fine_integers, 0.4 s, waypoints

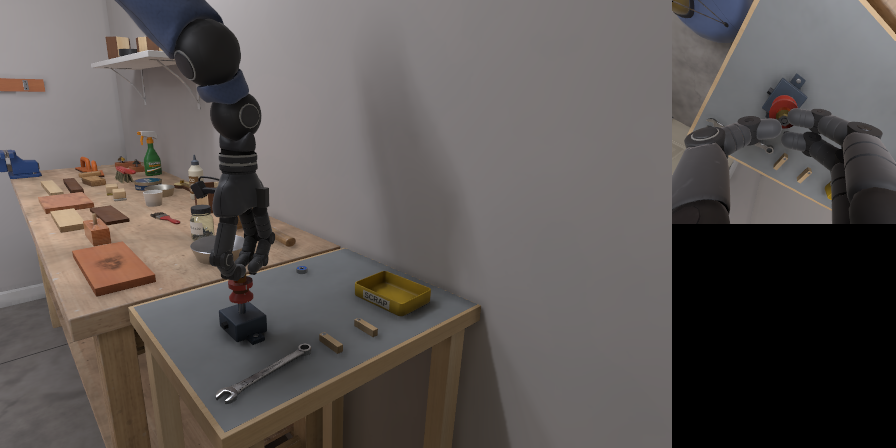R 537 -544 111, 0 1 -100, 100 -3 -1, 3, tips 0 -15 159, 15 13 161, -15 8 159. Base. Camera -61 -886 405, 92 27 -29, 29 -96 1
53691,-54373,11055,-22462,-21828,-39,263,0,-1462,15861,1517,1335,16075,-1517,767,15853,0,0,0

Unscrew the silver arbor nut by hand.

54133,-54313,11000,-14579,-27787,-41,9,0,-1151,15661,1517,836,15782,-1517,831,15844,-2,-6,-2
